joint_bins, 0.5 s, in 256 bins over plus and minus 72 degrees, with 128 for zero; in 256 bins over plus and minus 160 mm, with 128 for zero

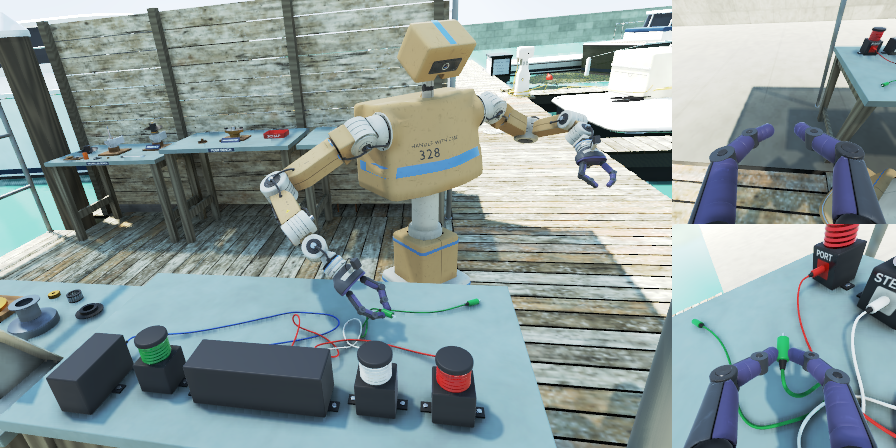R joints -34 61 22 101 -35 9 154, 381 -469 929, 73 38 -57, 32 -93 -21, 8, tips 0 -14 145, 0 11 146. L joints -21 59 34 120 -54 4 155, 404 370 1069, 72 -51 -47, -58 -81 -1, 23, tips 0 20 146, 0 -19 146. Torso joints 569. Base. Camera 1090 -943 1562, -81 42 -41, 49 87 -8

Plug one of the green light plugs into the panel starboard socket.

113 107 166 128 117 106 133 0 128 128 128 128 128 128 128 128 128 128 128 128 128 45 128 128 128 128 128 128 128 128 128 128
